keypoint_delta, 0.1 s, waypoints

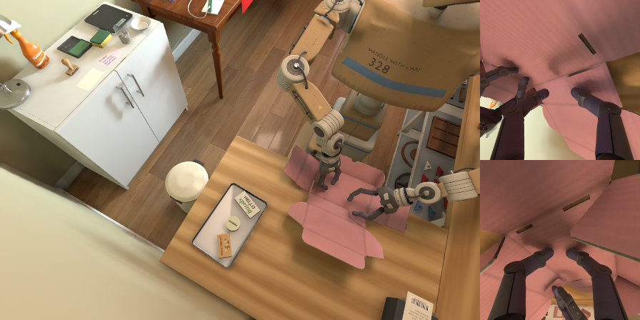R 350 944 342, 23 91 -34, 83 0 56, 19, tips 0 -18 146, 0 17 146. L 416 917 248, -69 72 2, 28 30 -91, 35, tips 0 26 146, 0 -26 147. Base. Camera 1723, -1 90 43, 100 1 0

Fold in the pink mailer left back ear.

R500507499488502496511501509t500493503i500508503 L520480500501501496499499504t500503500i500500500 B500501501
